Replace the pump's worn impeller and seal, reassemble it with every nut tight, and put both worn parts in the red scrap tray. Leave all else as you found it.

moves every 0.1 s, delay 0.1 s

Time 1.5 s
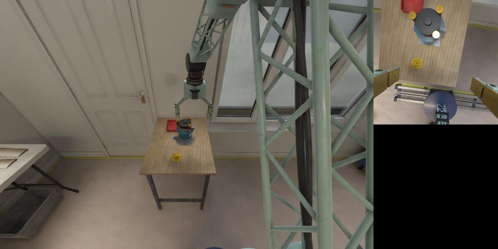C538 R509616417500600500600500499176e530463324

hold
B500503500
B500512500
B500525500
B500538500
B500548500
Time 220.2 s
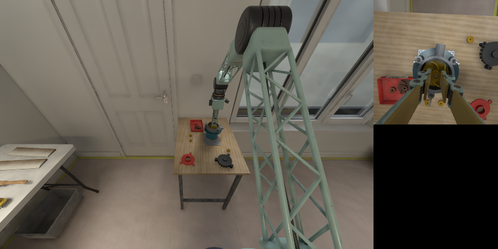C538 R556658462500600500482500402024e553501369

R500501500500543500500
R500501500500543500500
R500501500500543500500
R500501501500543500500
R500501501500543500500
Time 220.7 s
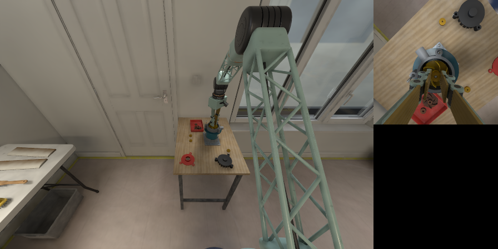C538 R556658462500600500418500443024e553501369

R500501501500538500510
R501500500500522500500
R501500500500502500500
R500500500500480500500
R500500501500465500500
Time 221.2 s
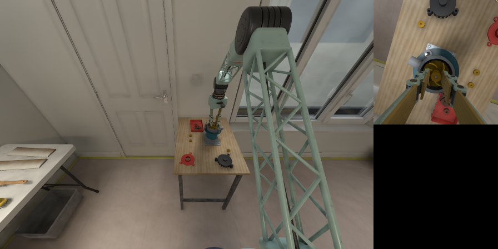C538 R556658462500600500403500477034e553501369

R500500500500458500500
R500499500500457500500
R500500500500458500500
R500500500500458500500
R500500500500458500500
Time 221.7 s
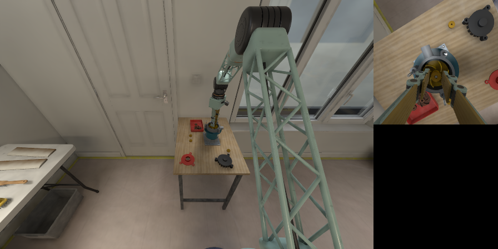C538 R556658463500600500444500417034e553501369

R500499500500458500500
R500500500500458500500
R500501500500458500500
R500500500500457500500
R500500500500457500500
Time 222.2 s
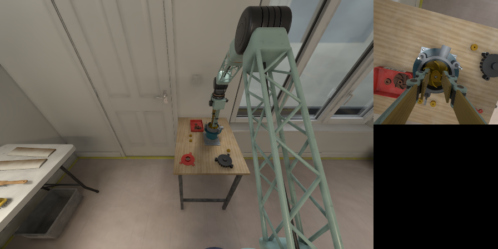C538 R556658462500600500517500401034e553501369

R500500500500458500500
R500500500499458500500
R500500500499458500500
R500500500500458500500
R500500500500458500500
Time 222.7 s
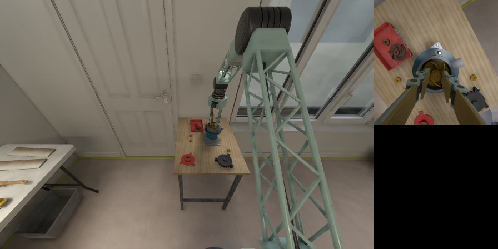C538 R556658462500600500581500441034e553501369

R500500500500458500500
R500500500500458500500
R500500500500458500500
R500500500500458500500
R500501500500458500500
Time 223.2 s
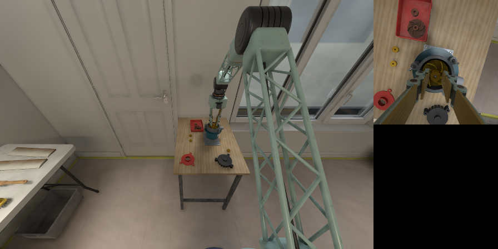C538 R556658463500600500599500513034e553501369

R500500500500458500500
R500499500500458500500
R500500500500458500500
R500500500500458500500
R500500500500458500500
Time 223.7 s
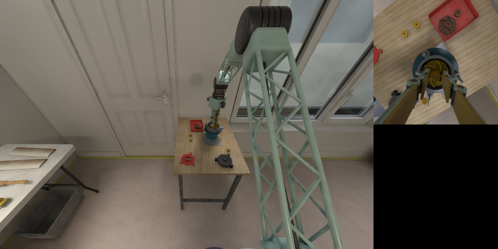C538 R556658462500600500563500578034e553501369

R500500500500458500500
R500500500500458500500
R500500500500457500500
R500500500500465500481
R500500500500482500500
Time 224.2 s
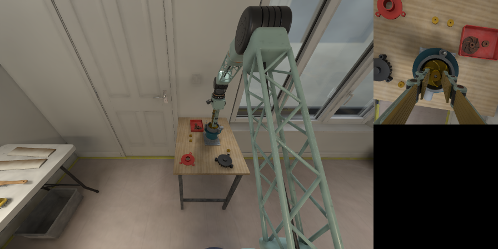C538 R556658462500600500491500600034e553501369

R500500500500495500500
hold
hold
hold
R500500500500508500500
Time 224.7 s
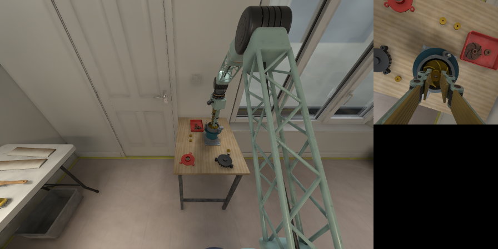C538 R556658462500600500482500598024e553501369

R500500500500524500500
R500500500500537500500
R500500500500542500500
R500500500500542500500
R500500501500542500500
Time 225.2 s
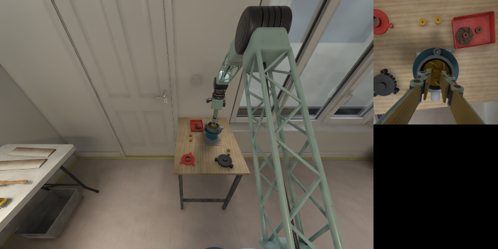C538 R556658462500600500534500594024e553501369

R500500501500542500500
R500500501500542500500
R500500501500543500500
R500500501500542500500
R500500501500542500500
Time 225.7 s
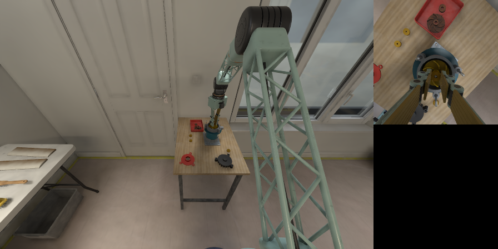C538 R556658462500600500590500544024e553501369

R500500501500542500500
R500500501500543500500
R501500501500542500500
R501500501500542500500
R501500501500542500500
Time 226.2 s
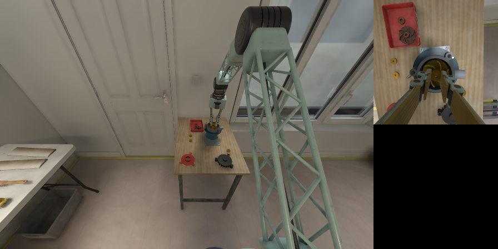C538 R556658462500600500595500470024e553501369

R501500501500543500500
R501500501500543500500
R501500501500542500500
R501500501500542500500
R501500501500542500500
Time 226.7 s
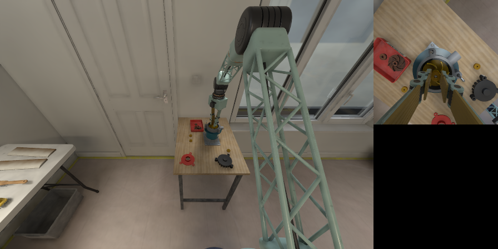C538 R556658462500600500548500412024e553501369

R501500501500542500500
R501500500500542500500
R501500500500542500500
R501500500500542500500
R501500500500543500500
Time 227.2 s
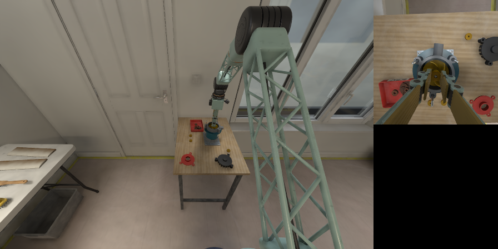C538 R556658462500600500474500403024e553501369

R501500500500543500500
R501500500500542500500
R501500500499542500500
R501500500499542500500
R501500500500542500500
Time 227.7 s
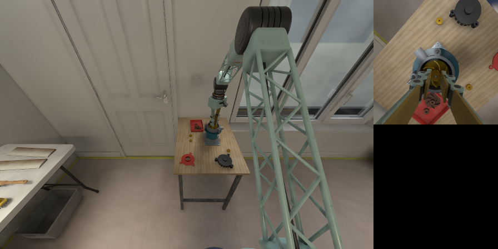C538 R556658463500600500414500448024e553501369

R501500500500532500500
R501500500500515500500
hold
hold
R501500500500500500510
hold
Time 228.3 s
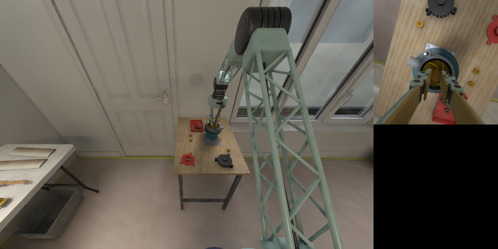C538 R556658463500600500402500482024e553501369

hold
hold
R499500500500495500500
R499500500500481500500
R500500500500466500500
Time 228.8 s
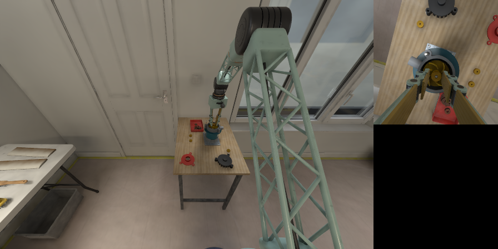C538 R556658463500600500402500480034e553501369

R500500500500459500500
R500500500500458500500
R500500500500458500500
R500500500500457500500
R500500500500457500500
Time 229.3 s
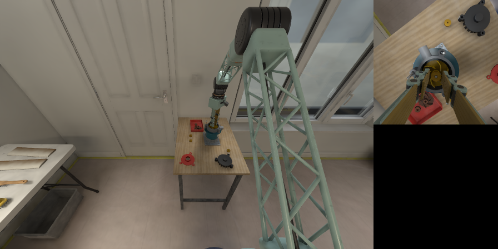C538 R556658463500600500437500423034e553501369

R500500500500458500500
R500500500500458500500
R500500500500458500500
R500500500500458500500
R500500500500458500500
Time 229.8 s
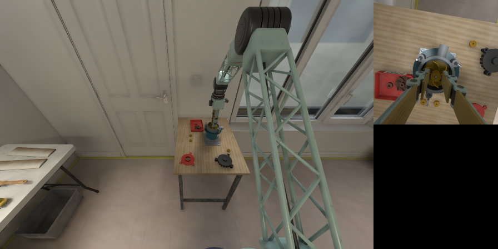C538 R556658463500600500508500400034e553501369

R500500500500458500500
R500500499500458500500
R500500499500458500500
R500500500500458500500
R500500501500458500500
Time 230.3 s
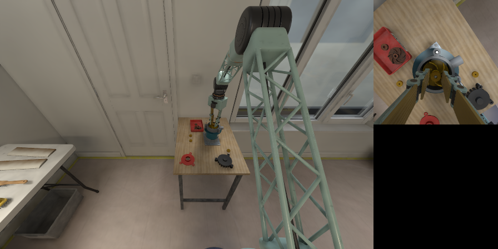C538 R556658462500600500575500434034e553501369

R500500500499458500500
R500500500499458500500
R500500500500458500500
R500500500500458500500
R501500500500457500500
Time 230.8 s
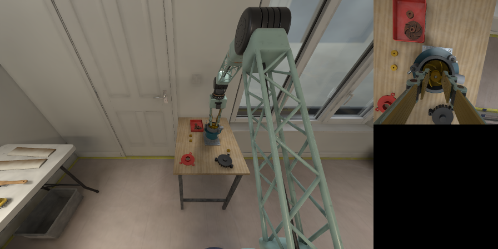C538 R556658462500600500600500504034e553501369

R500501500500457500500
R500500500500458500500
R500499500500458500500
R500500500500458500500
R500500500500458500500
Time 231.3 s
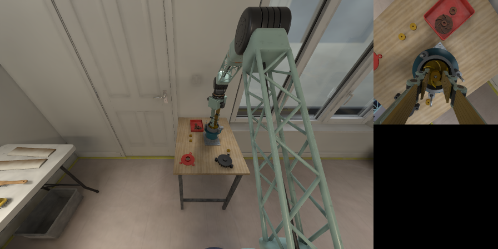C538 R556658463500600500569500572034e553501369

R500500500500458500500
R500500500500458500500
R500500500500458501500
R500500500500464500481
R500500500500480500500
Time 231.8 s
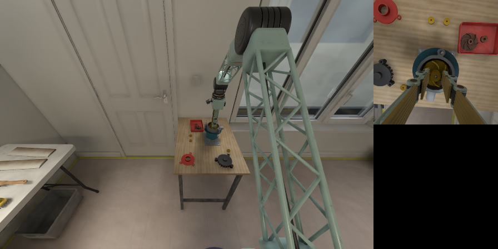C538 R556658462500600500500500600034e553501369

R500500500500494500500
hold
hold
hold
R500500500500507500500
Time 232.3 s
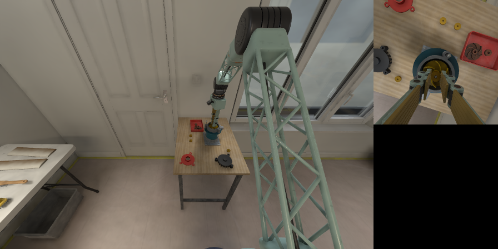C538 R556658462500600500482500598024e553501369

R500500500500522500500
R501500500500536500500
R501500500500542500500
R501500500500543500500
R501500500500543500500
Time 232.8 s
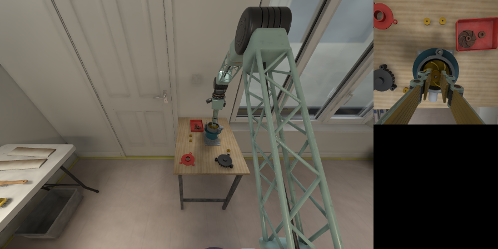C538 R556658462500600500525500597024e553501369

R501500500500542500500
R501500500500542500500
R500500500500543500500
R500500500500543500500
R501500500500542500500
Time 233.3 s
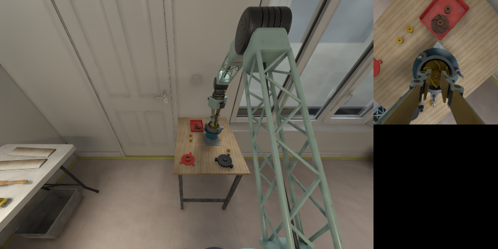C538 R556658462500600500585500552024e553501369

R501500500500542500500
R501500500500542500500
R500500500500542500500
R500500500500542500500
R501500500500543500500
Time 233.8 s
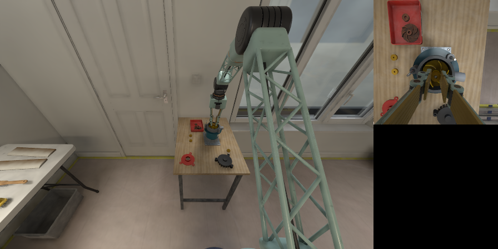C538 R556658462500600500598500479024e553501369

R501500500500542500500
R501500500500542500500
R500500500500542500500
R500500500499543500500
R500500500500542500500
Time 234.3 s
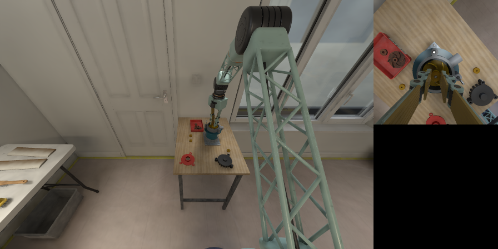C538 R556658462500600500556500417024e553501369

R501500500500542500500
R501500500500542500500
R501500500500543500500
R500500500500542500500
R500500500500542500500
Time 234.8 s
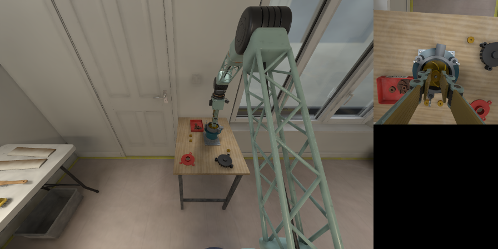C538 R556658462500600500483500402024e553501369

R500500500500542500500
R501500500500542500500
R501500500500542500500
R501500500500543500500
R500500500500543500500
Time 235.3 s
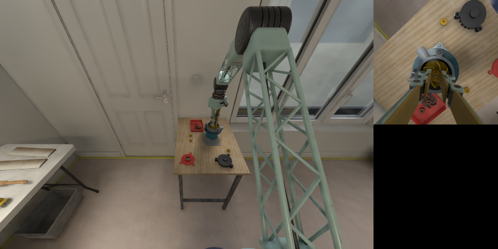C538 R556658462500600500420500440024e553501369

R500500500500533500500
R500500500500516500500
hold
hold
R501500500500500500510
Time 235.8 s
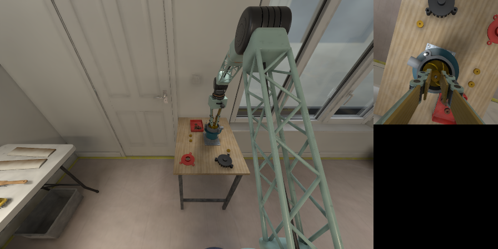C538 R556658462500600500402500482024e553501369

hold
hold
hold
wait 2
R500500500500497500500
R500500500500483500500
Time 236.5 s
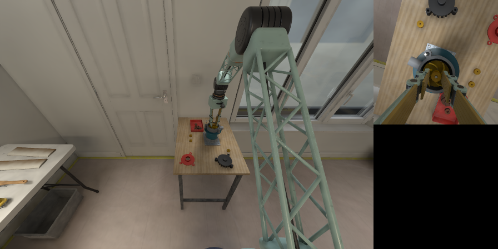C538 R556658462500600500402500482034e553501369

R500500500500468500500
R500500500500459500500
R500500500500458500500
R500500500500458500500
R500500500500458500500
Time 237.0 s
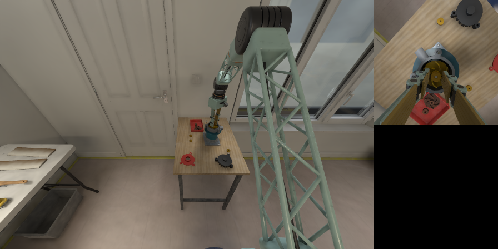C538 R556658462500600500425500434034e553501369

R500500500500458500500
R500500500500457500500
R500500500500457500500
R500500500500458500500
R500500500500458500500
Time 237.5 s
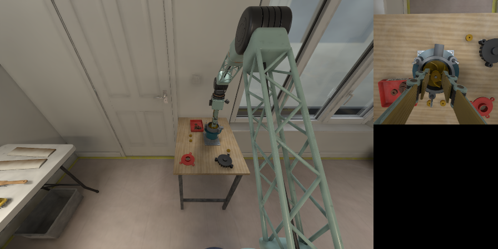C538 R556658462500600500492500400034e553501369

R500500500500458500500
R500500500500458500500
R500500500500458500500
R500500500500458500500
R500500500500458500500
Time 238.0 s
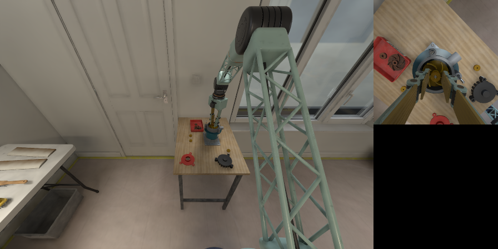C538 R556658462500600500563500422034e553501369

R500500500500458500500
R500500500500458500500
R500500500500458500500
R500500500500458500500
R500500500500458500500
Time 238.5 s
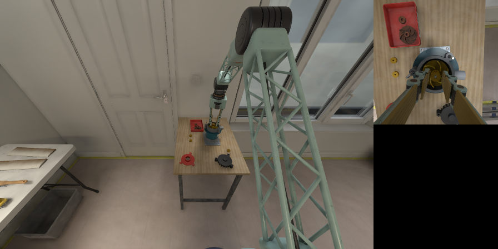C538 R556658462500600500599500487034e554501369

R500500500500458500500
R500500500500458500500
R500500500500458500500
R500500500500457500500
R500500500500457500500
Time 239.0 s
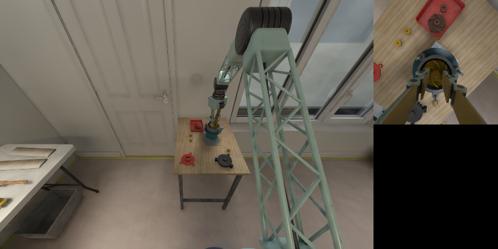C538 R556658462500600500581500559034e553501369

R500500500500458500500
R500500500500458500500
R500500500501458500500
R500500500501458500500
R500500500500463500477
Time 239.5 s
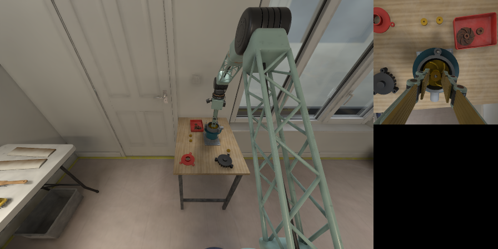C538 R556658462500600500516500599034e553501369

R500500501500478500500
hold
R500500500500500500500
R500500500500506500500
R500500500500521500500
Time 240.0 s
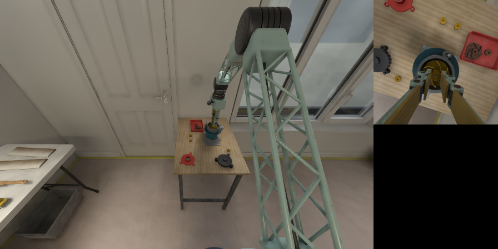C538 R556658462500600500482500598024e553501369

R500500500500535500500
R500500500500541500500
R500500500500542500500
R500500500500542500500
R500500501500543500500
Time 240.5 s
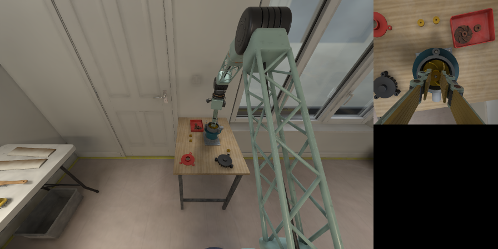C538 R556658462500600500538500593024e553501369

R500500501500543500500
R500500501500542500500
R500500501500542500500
R500500501500542500500
R500500501500542500500
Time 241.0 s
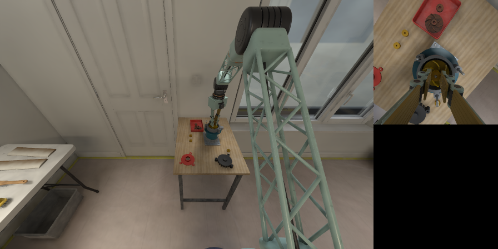C538 R556658462500600500592500540024e553501369

R500500501500542500500
R500500501500542500500
R501500501500542500500
R501500501500543500500
R501500501500543500500
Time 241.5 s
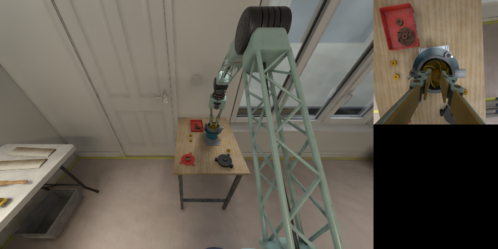C538 R556658462500600500594500466024e553501369

R501500501500542500500
R501500501500542500500
R501500501500542500500
R501500501500542500500
R501500501500543500500
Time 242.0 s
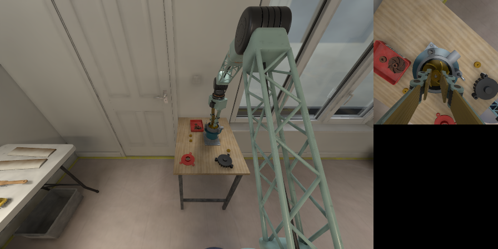C538 R556658462500600500544500410024e553501369

R501500501500543500500
R501500500500542500500
R501500500500542500500
R501500500500543500500
R501500500500540500500
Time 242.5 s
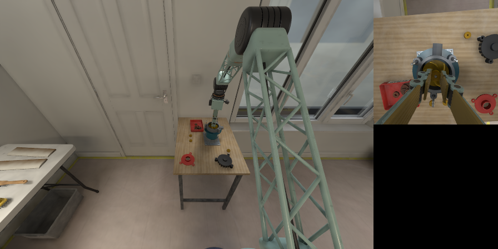C538 R556658462500600500471500404024e553501369

R501500500500526500500
R500500501500511500500
hold
R500500501
R500500500500500500500
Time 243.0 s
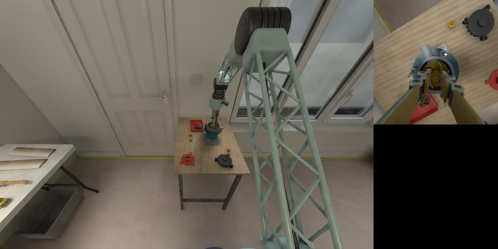C538 R556658462500600500438500422025e553502369

hold
hold
hold
R500500500500500500511
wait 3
R500498500
R500486500
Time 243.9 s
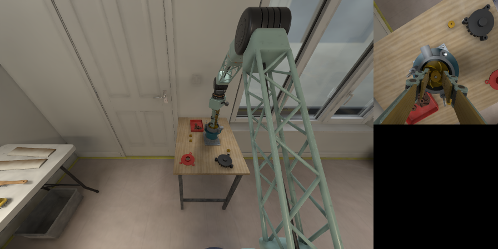C538 R556658462500600500438500422037e553501369

R499470500500499500525
R493460493500492500500
R484460484500482500500
R470474469500474500500
R458488456499470500500
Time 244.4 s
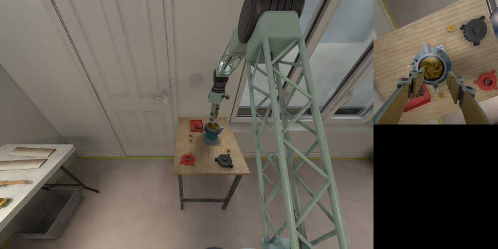C538 R552643458500600501452501413062e551493362

R451500449499469500500
R450500447499468500500
R451500447498468500500
R450501447498468500500
R451505448498467501500
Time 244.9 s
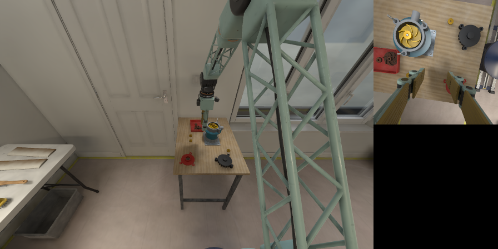C538 R527641432501600502506502400062e538478346

R452511448497464501500
R456524453497461501500
R460538458497459501500
R470553468498459501500
R479563478498459501500
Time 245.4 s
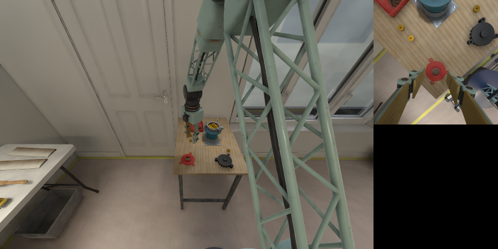C538 R505653408501600501567500426062e524473338

R488569488498462501500
R495569494499467501500
R499558498500475502500
R500542499500482501500
R500522500500490501500
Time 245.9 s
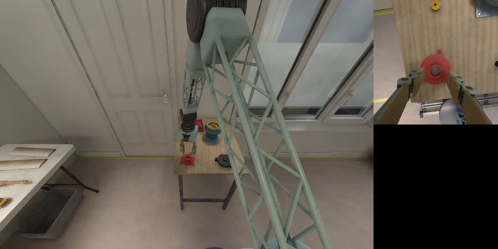C538 R500685404500600500597499475062e514492356

hold
hold
R500499500501500500500
hold
hold
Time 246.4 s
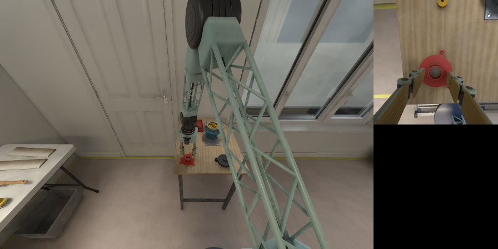C538 R500689404500600500598500482062e514496359

R500508500
R500516500
R500520500
R500517500
R500512500
